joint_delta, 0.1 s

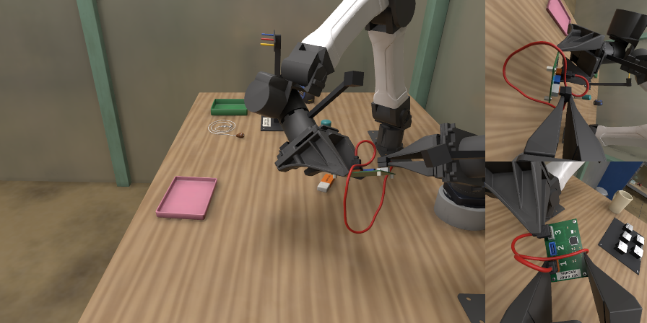R joints 43 20 103 29 33 92, 249 102 156, -38 79 -48, 66 59 45, 49. L joints 94 -56 152 34 131 -88, 193 108 178, 62 -63 -47, -2 -62 79, 7. Camera 379 618 455, 7 -87 -48, -100 -7 -2

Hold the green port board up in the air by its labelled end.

R500500500500501500490 L498498501501497500493
